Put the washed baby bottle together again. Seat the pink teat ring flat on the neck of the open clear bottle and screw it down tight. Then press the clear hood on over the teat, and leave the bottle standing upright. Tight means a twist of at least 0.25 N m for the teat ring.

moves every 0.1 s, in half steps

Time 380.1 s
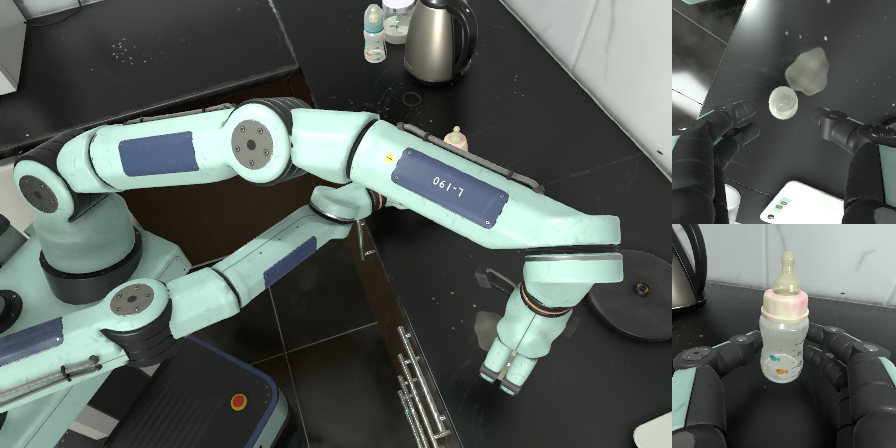C555 R539686414583519552553500415043t500467676i515531678m485533678e416654320 L549679314500600500559500581063t500543677i515458678m485458678e472607358

L500552502t500498500i500502500m500502500
L500550502t500494499i500505500m500505500
L500542500t500499500i500501500m500501500
L500532500t500496500i500504500m500504500
L500522500t500496501i500505500m500504500
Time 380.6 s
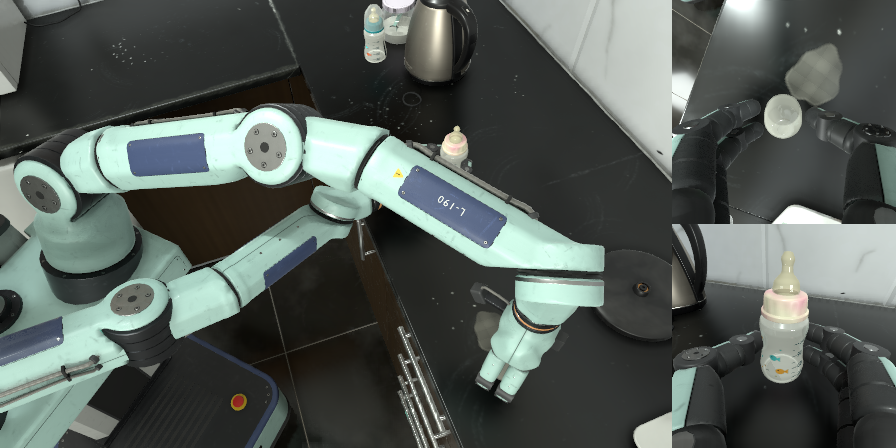C555 R539686414583519552553500415043t500467676i515531678m485533678e416654320 L549691314500600500559500581051t500537676i515463678m485463678e474611360

Lm500504500
L500502500t500496500i500505500m500504500
Lt500495500i500504500m500504500
Lt500499500i500499500m500504500
Lt500499500i500501500m500500501
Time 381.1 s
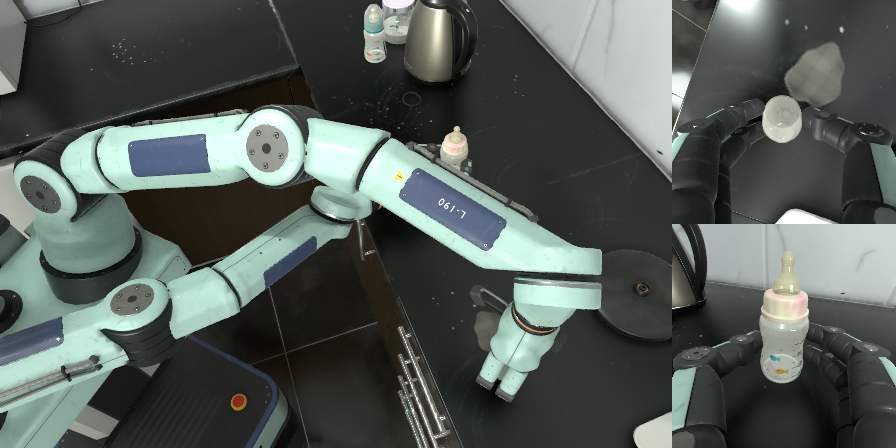C555 R539686414583519552553500415043t500467676i515531678m485533678e416654320 L550692315500600500559500581042t500532677i515468678m485468678e474611360

Lt500489496i500509498m500507498
Lt500477492i500517495m500516495
Lt500471489i500523493m500522493
hold
L500492500t500474490i500522493m500523493
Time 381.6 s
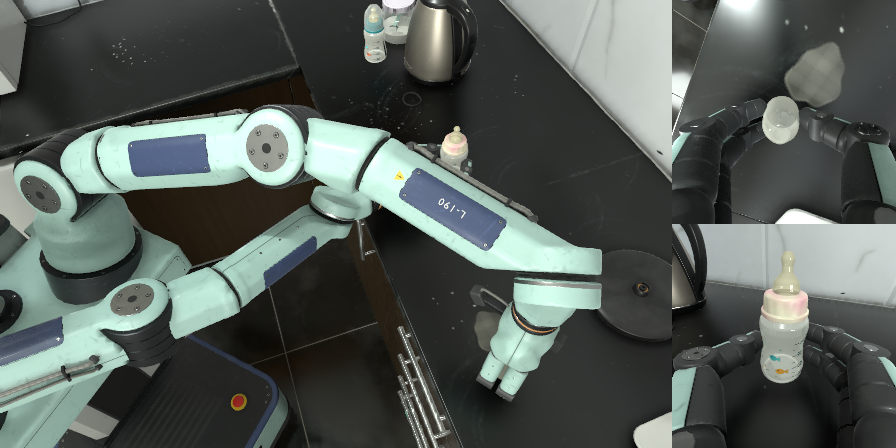C555 R539686414583519552553500415043t500467676i515531678m485533678e416654320 L550692315500600500559500581034t500527675i515472677m485470677e474611360

L500480500
L500462500
L498444500
L499426506
L499412516
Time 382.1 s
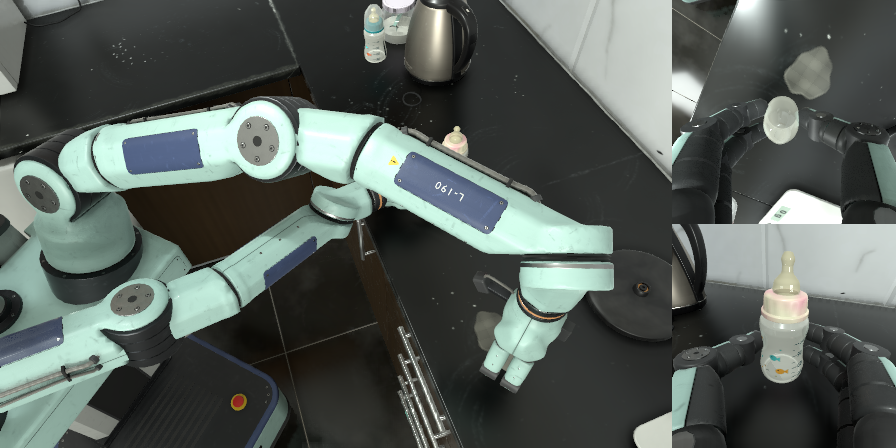C555 R539686414583519552553500415043t500467676i515531678m485533678e416654320 L550680315501600500559500581032t500527675i515473677m485471677e472606359

L496408531
L495410548
L492422565500500502500
L492438581
L492456593
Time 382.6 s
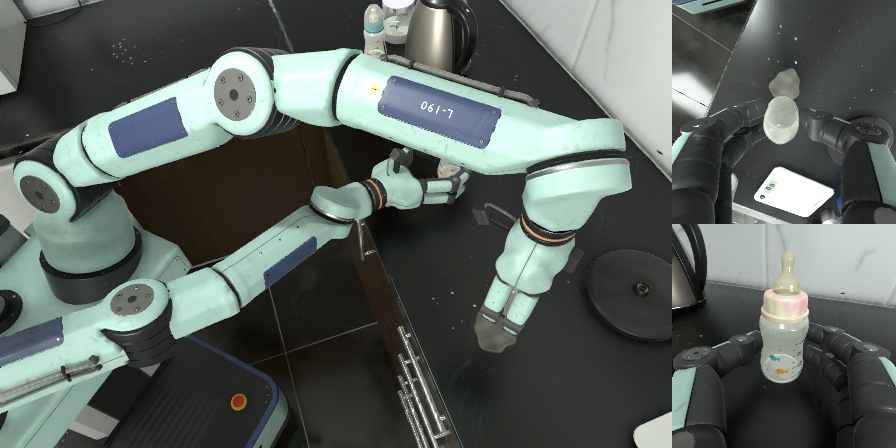C555 R539686414583519552553500415043t500467676i515531678m485533678e416654320 L548659329500600500559500581032t500527675i515473677m485471677e468593368

L492472602e485462580
L490484604
L490490606
L490494604
L490494604
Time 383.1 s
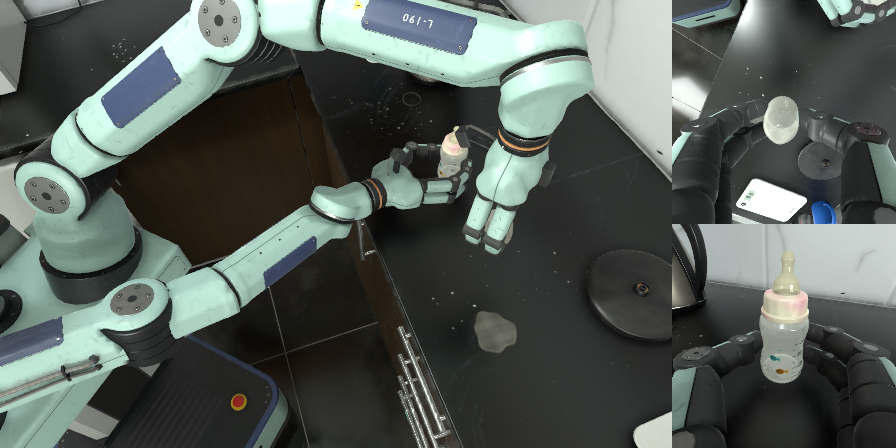C555 R539686414583519552553500415043t500467676i515531678m485533678e416654320 L546654357500600500559500581032t500527675i515473677m485471677e463584388

L492494605
L490494606
L490496604
L490494604
L490494606
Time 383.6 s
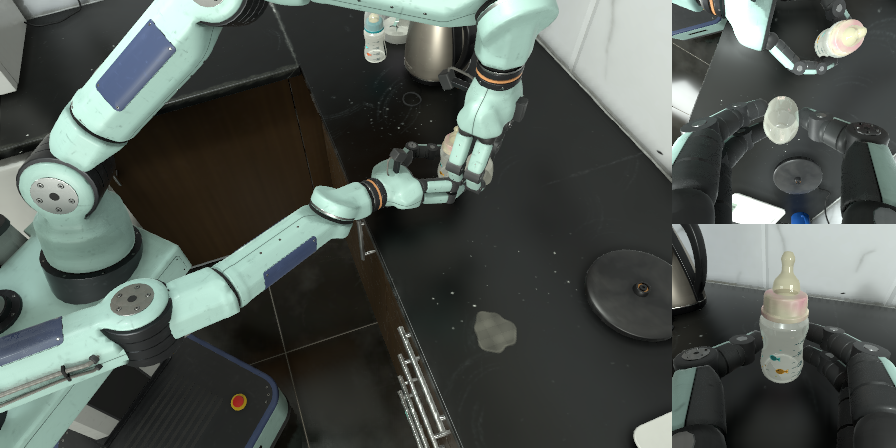C555 R539686414583519552553500415043t500467676i515531678m485533678e416654320 L543653385500600500559500580032t500527675i515473677m485471677e456579403

L490494606
L492494602
L493496597e488506541
L494506583
L494526562
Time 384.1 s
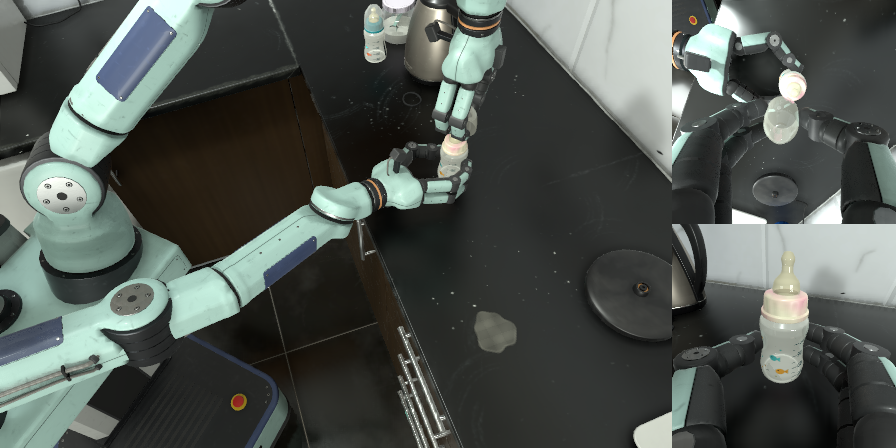C555 R539686414583519552553500415043t500467676i515531678m485533678e416654320 L541652411500600500559500581032t500527675i515473677m485471677e453579414

L497540535
L499544515
L498538502
L500528498
L500516498
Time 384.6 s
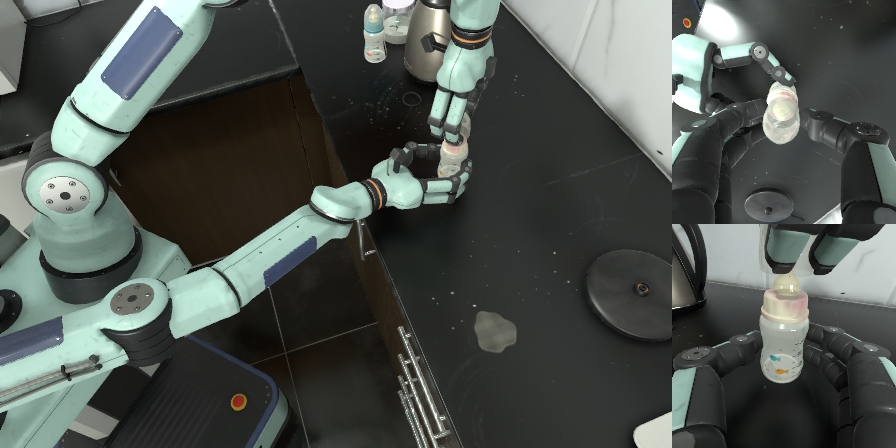C555 R539686414583519552553500415043t500467676i515531678m485533678e416654320 L541662416500600500559500581033t500527675i515472677m485471677e453582417

hold
hold
hold
hold
L500506500496500501500
L498514502494500501500
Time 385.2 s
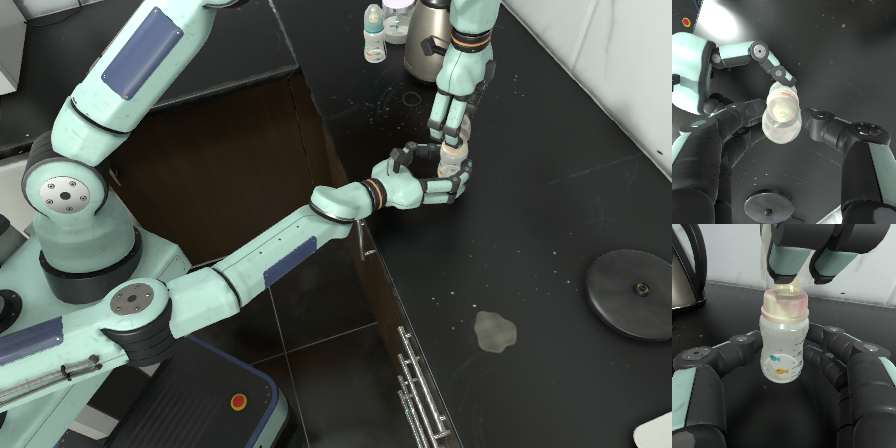C555 R539686414583519552553500415043t500467676i515531678m485533678e416654320 L541664415500600499559501581036t500529676i515471677m485470678e453582417

L498518502
L498518500
L500516498
L500514500
L500508500
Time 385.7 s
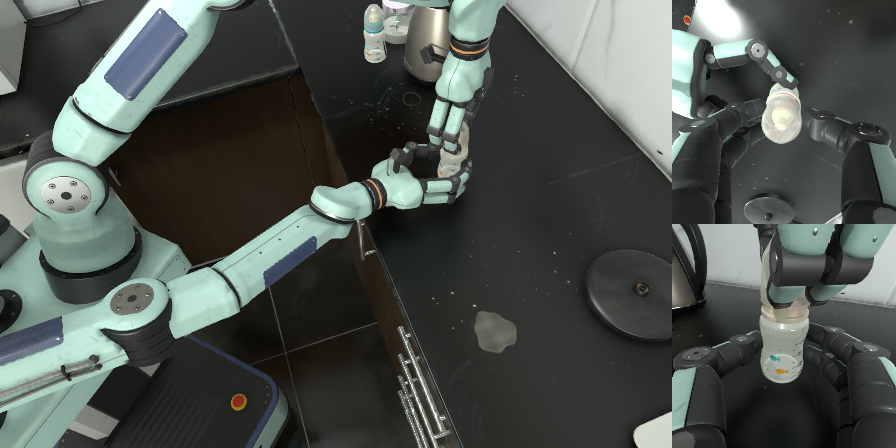C555 R539686414583519552553500415043t500467676i515531678m485533678e416654320 L541668416499600498559502581037t500530676i515471677m485470678e453584419

hold
hold
L500504500
L500510500
L500514500
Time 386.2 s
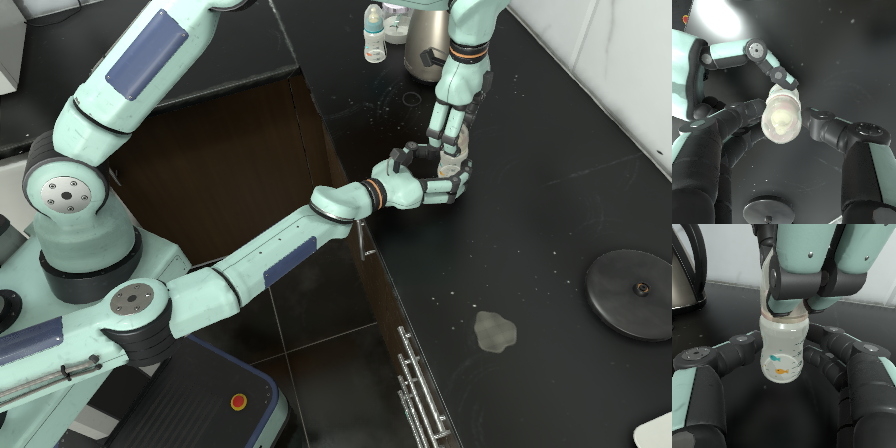C555 R539686414583519552553500415043t500467676i515531678m485533678e416654320 L541670416499600498559502581037t500530676i515471677m485470678e454584419

L500514500
L500518500
L500520500
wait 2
L498512500
L498506500
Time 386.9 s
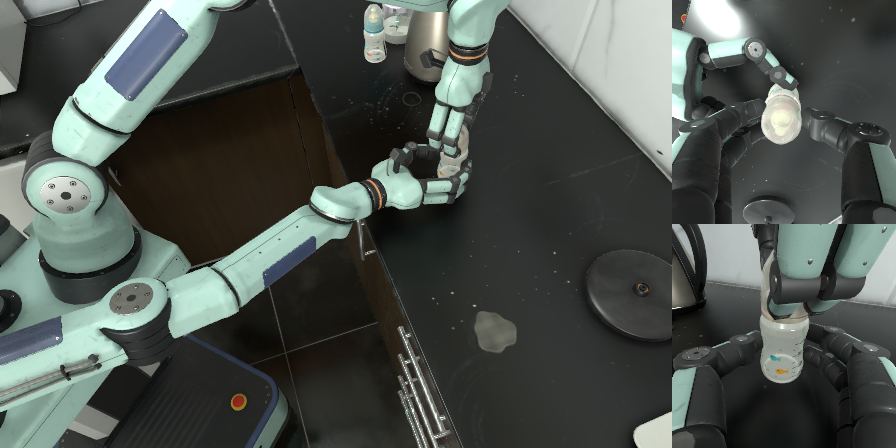C555 R539686414583519552553500415043t500467676i515531678m485533678e416654320 L541670416500600498559502581037t500530676i515470677m485470678e454585419

L500500500
L500496500
L500496500
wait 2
L500500498t500485495i500511497m500511497
Rt500523492i500483495m500483496 L500502498t500500499i500501500m500501500
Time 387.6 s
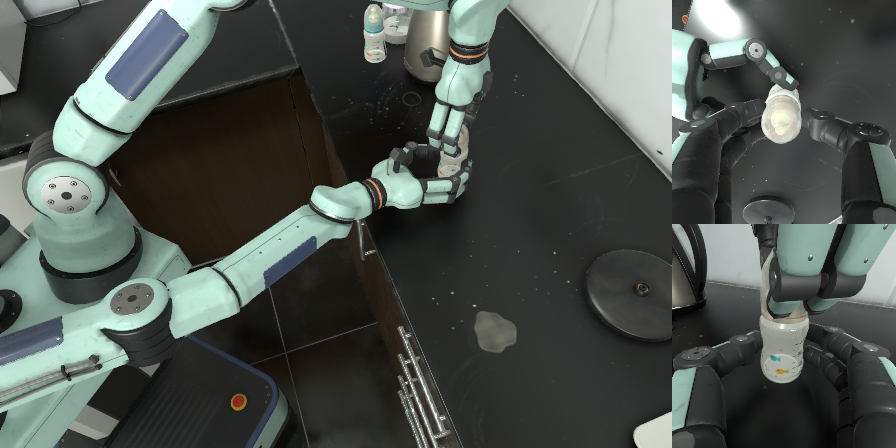C555 R539686414583519552553500415043t500467676i515531678m485533678e416654320 L541670416499600498559502581037t500530676i515470678m485469678e454584419

Rt500508498i500494499m500494499 L500502500t500501500i500499500m500499500
Rt500499500i500500501m500501500
Ri500501500 Lt500499500i500499500m500499500
Lt500501500i500499500
Rt500499500i500500499m500500499 Lt500504500i500495500m500496500
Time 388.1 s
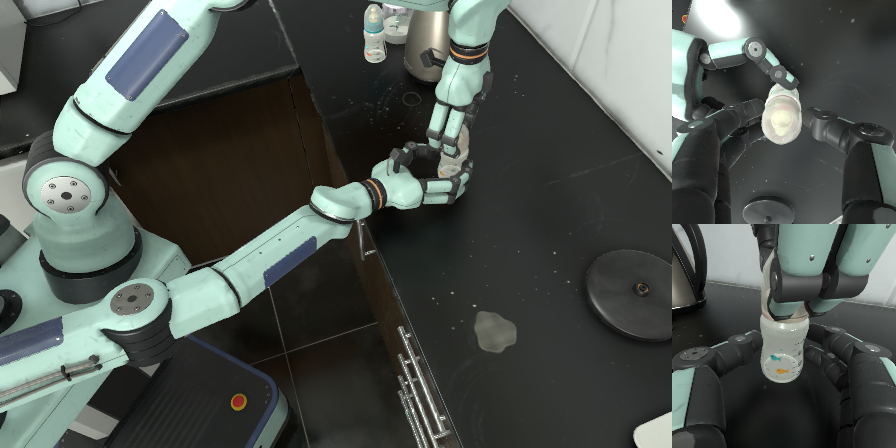C555 R539686414583519552553500415047t500464676i515533678m485535678e416654320 L541670416499600498559502581043t500533676i515468678m485467678e454585419

Rt500497500i500502500m500502500 Lt500510500i500491500m500491500
Rt500493500i500508500m500507500 Li500493500m500493500
Rt500492500i500510500m500508500 Lt500504500m500497500
Ri500507500m500505500 Li500499500
Rt500498500
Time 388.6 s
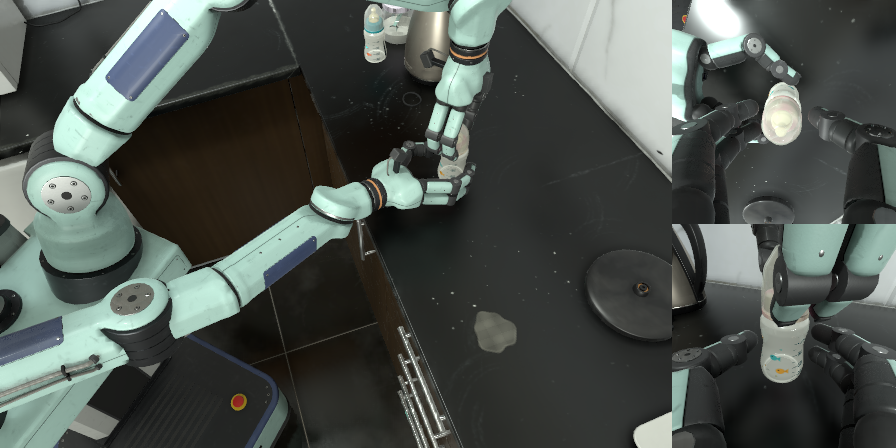C555 R539686414583519552553500415064t500456676i515542678m485542678e416654320 L541670416499600498559502581058t500541676i515460678m485460678e454585419

hold
R498500498t500498500i500502500m500502500 L500498498t500502500i500498500m500498500
R491496494t500495500i500506500m500506500 L500488500t500506500i500494500m500494500
R481490485t500495500 L498476500
R471484477 L498470500
R463484477 L498470498
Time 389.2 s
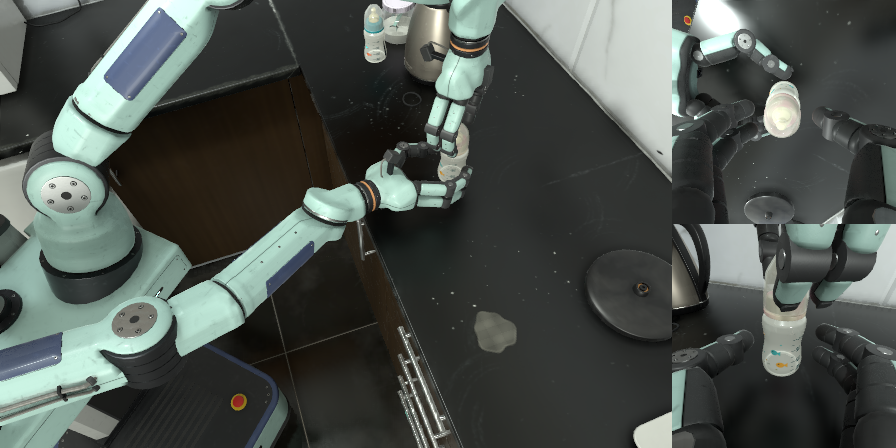C555 R535685411583519552553500415074t500451676i515547678m485547678e421652310 L541666416499600498559502581068t500546676i515455678m485455678e453583418

R458482474t500499500e521496420 L500464500
R453480471 L500452502
R453476469 L500444502
R458480474 L500440500
R470488482 L500446502
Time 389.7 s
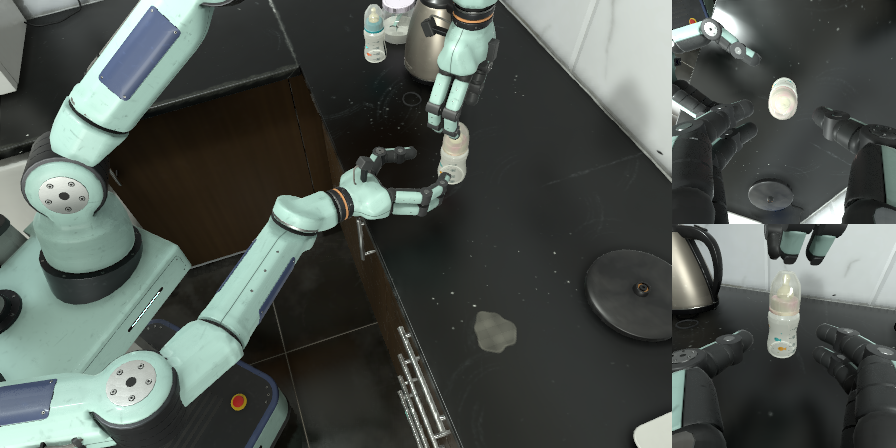C555 R523679404583519552553500415075t500451676i515548678m485548678e425650290 L541653416500600498559502581069t500547676i515455678m485455678e452580416

R479492488 L500454502
R486494493 L500464500
L498474500
L500484500
L500492500
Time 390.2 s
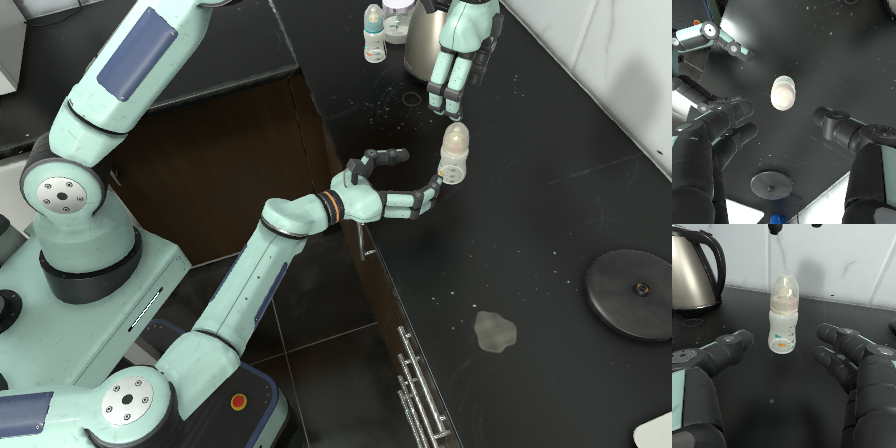C555 R520678402583519552553500415075t500451676i515548678m485548678e425649287 L541644417500600498559502581069t500547676i515455678m485455678e453579414

hold
hold
hold
hold
hold
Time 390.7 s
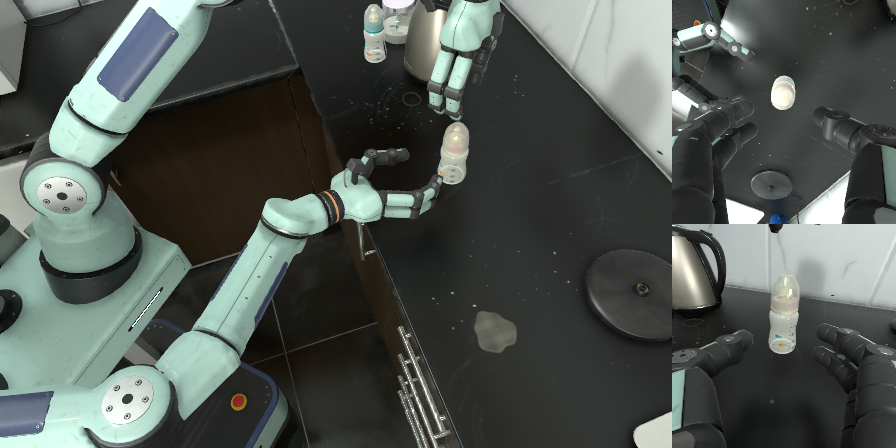C555 R520678402583519552553500415075t500451676i515548678m485548678e425649287 L541644416499600498559502581069t500547676i515455678m485455678e453579413

hold
hold
hold
hold
hold
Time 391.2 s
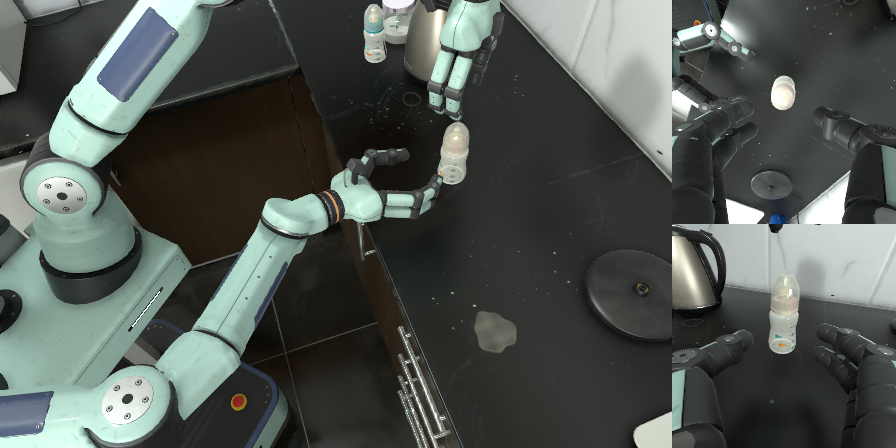C555 R520678402583519552553500415075t500451676i515548678m485548678e425649287 L541644416499600498559502581069t500547676i515455678m485455678e453579413

done
